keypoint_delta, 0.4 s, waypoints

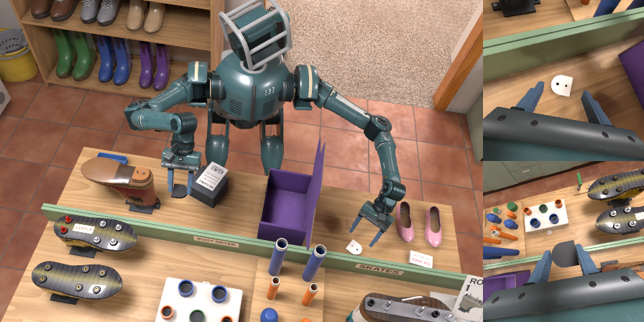R -127 1122 694, -6 84 -54, -99 1 13, 46. L 509 1390 681, -36 83 -42, -76 0 65, 72. Base. Camera 1456, 4 81 58, 100 -5 0

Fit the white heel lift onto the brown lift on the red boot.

R500500500491499502510499499 L500511491501501500500500498 B500500500
